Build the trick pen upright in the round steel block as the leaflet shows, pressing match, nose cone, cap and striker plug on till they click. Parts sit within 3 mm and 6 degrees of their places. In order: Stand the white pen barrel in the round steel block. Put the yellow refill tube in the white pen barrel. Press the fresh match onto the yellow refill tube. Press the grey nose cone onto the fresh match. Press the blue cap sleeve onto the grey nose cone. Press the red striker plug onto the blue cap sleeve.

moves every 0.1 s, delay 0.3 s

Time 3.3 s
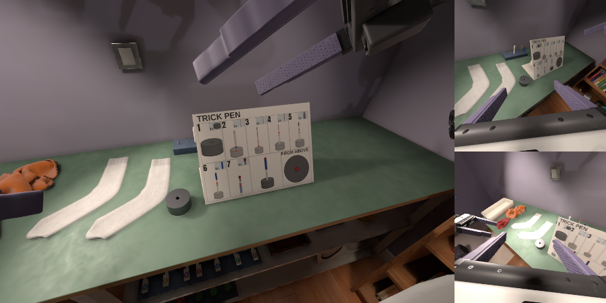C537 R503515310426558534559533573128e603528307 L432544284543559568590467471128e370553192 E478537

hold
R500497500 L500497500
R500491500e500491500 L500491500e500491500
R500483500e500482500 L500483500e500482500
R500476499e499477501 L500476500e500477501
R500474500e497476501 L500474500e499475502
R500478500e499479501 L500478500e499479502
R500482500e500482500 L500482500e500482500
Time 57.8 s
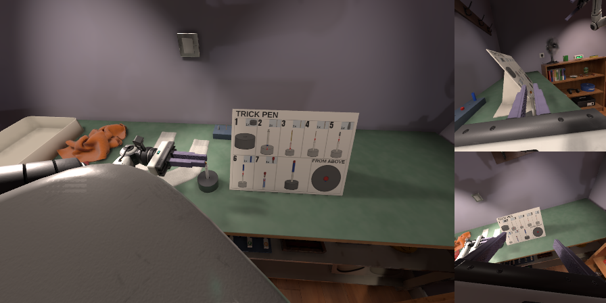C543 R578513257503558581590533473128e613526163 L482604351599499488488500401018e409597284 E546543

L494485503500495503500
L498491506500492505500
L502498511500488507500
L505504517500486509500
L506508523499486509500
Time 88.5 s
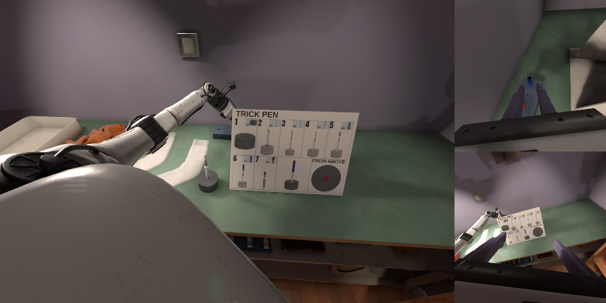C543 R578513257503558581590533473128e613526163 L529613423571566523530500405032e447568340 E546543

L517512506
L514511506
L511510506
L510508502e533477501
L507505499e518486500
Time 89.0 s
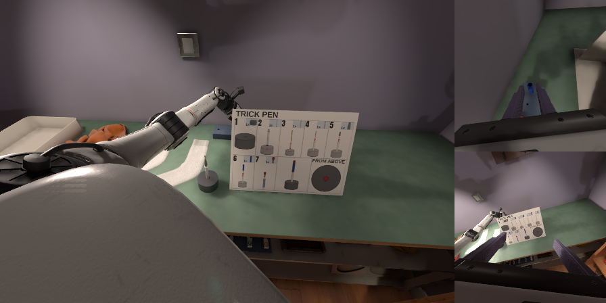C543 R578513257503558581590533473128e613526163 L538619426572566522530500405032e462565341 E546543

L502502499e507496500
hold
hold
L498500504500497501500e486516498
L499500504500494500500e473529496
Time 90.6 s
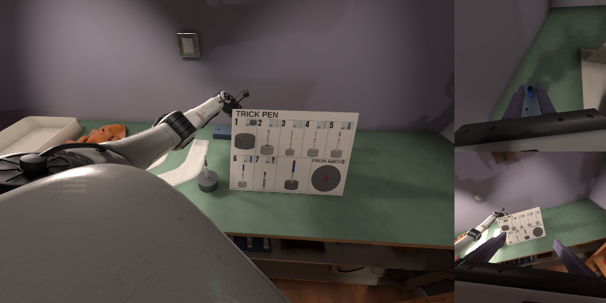C543 R578513257503558581590533473128e613526163 L542622427570566526535500406023e467565340 E546543

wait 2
L500497500
L500494500
L500492500
L500490500
L500488500
L497487499
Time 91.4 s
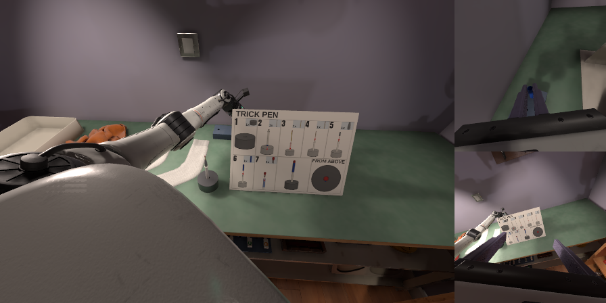C543 R578513257503558581590533473128e613526163 L542620427570566526535500406014e466565340 E546543

L487486499500501500500
L474485497500502499500
L462482494500503499500
L456479491500503499500
L454478488500504499500
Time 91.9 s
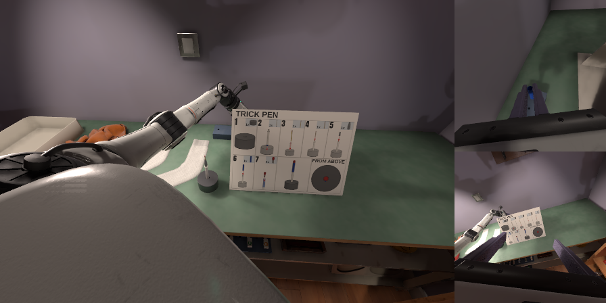C543 R578513257503558581590533473128e612526163 L538613427570566526534500406014e460565341 E546543

L453479484499505499500
L453480480499504499500
L455481477500504500500e452491485
L460484475500505500500
L466487474499505499500
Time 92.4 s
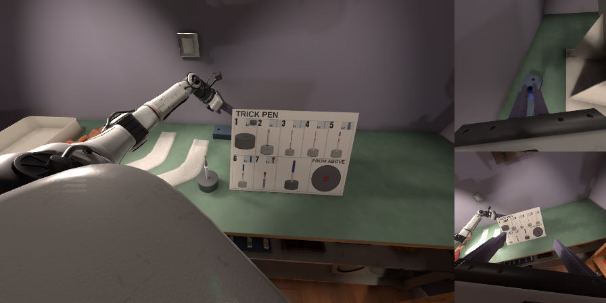C543 R578513257503558581590533473128e613526163 L513602420572565522529500404014e435565339 E546543

L472490476e462473485
L479492479499503500500e470474486
L485494480e480487488
L487495481500502499500e485504486
L486495480500502499500e489517485
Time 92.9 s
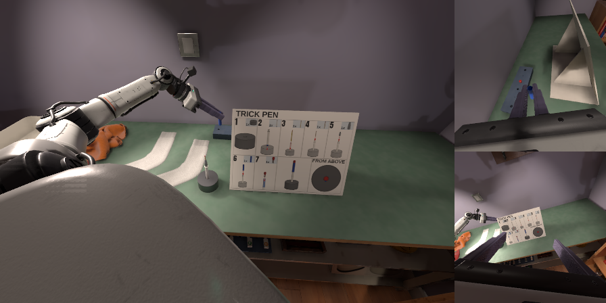C543 R578513257503558581590533473128e613526163 L494595407574565518523500403014e410555330 E546543

L483494472499502500500e490531478
L480492461499502500500
L481491453
L485490449
L492488453499499501500
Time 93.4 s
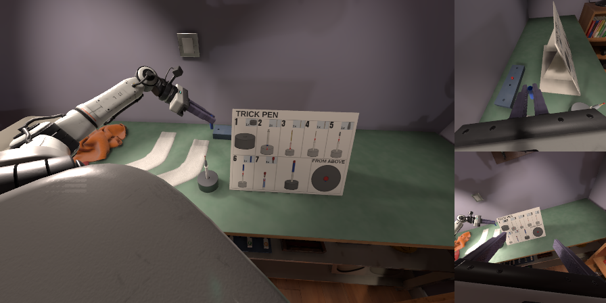C543 R578513257503558581590533473128e613526163 L486591394575565515519500402014e402560320 E546543

L499486459499497501500
L503485469499495501500
L504486481499495500500
L503491491499497500500
L502497497
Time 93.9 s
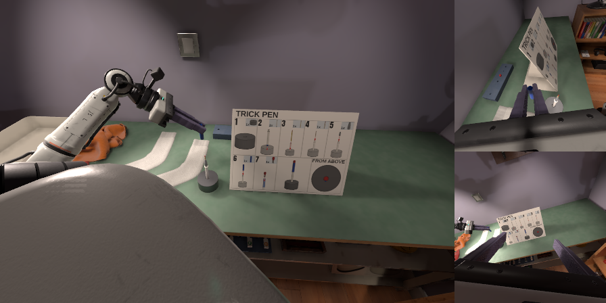C543 R578513257503558581590533473128e613526163 L480585370573566518523501403014e395573302 E546543

hold
hold
L502501492
L504502483
L506504474
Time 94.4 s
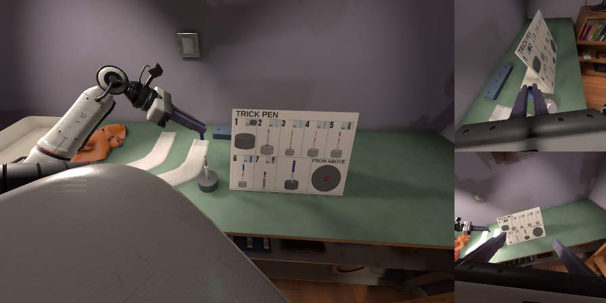C543 R578513257503558581590533473128e613526163 L481581366572566520527500404014e394574299 E546543

L507506469
L505507475
L503508485
L502508493
L501507498
